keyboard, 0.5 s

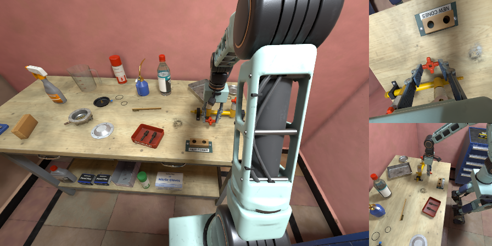R 129 519 518, 0 100 0, -100 0 7, 51. Camera 591, 0 73 68, 100 0 0

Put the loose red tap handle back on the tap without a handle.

> a1 r81 w61 x9
